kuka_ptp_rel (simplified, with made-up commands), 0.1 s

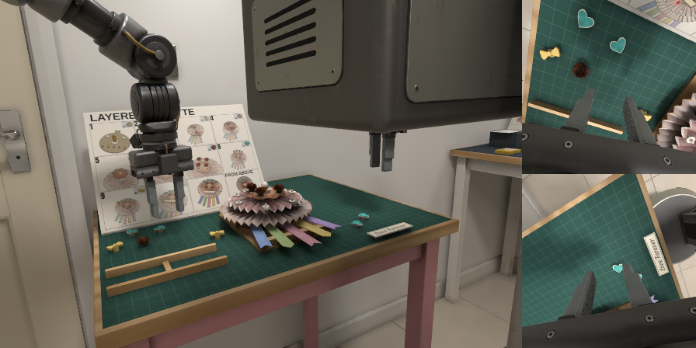R joints 101 37 -116 136 -70 -7 109, 378 -246 122, 0 0 -100, -97 23 0, 38. L joints 100 25 -126 107 -57 0 -1, 487 212 73, -1 0 -100, 17 -99 0, 41. Torso joints 755. Base. Camera -167 301 279, 89 -41 -22, -43 -90 -5

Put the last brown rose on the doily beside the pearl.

R: PTP_REL {A1 -0.11, A2 0.00, A3 -0.04, A4 -0.07, A5 0.03, A6 -0.11, A7 -0.07}
L: PTP_REL {A1 -1.36, A2 2.14, A3 1.34, A4 -0.81, A5 -1.14, A6 -0.59, A7 -4.71}
